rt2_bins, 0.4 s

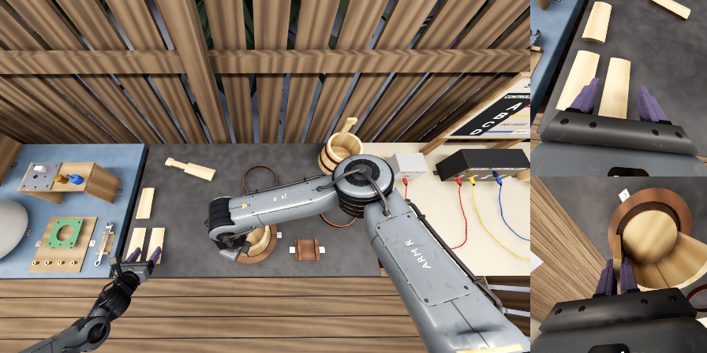R 286 91 968, -7 3 -100, 92 -39 -7, 13. L 283 446 863, 73 3 -68, 4 -100 0, 67. Base. Head 0 66. Camera 219 0 1709, 41 0 -91, 0 -100 0

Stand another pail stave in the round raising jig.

0 128 125 117 128 128 137 255 139 128 102 128 128 127 74 128 128 128 128 128
